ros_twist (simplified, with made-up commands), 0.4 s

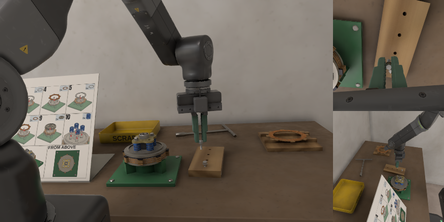R 474 -267 902, 0 0 -100, 19 -98 0, 8. Base. Camera -218 -307 1128, 96 17 -21, 16 -98 -8

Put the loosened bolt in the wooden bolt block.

twist: {linear: {x: 0.004, y: -0.036, z: -0.041}, angular: {x: 0.01, y: 0.00, z: -0.31}}
gripper: {position: 0.001}
cmd_vel: {linear: {x: 0.000, y: 0.000}, angular: {z: 0.000}}
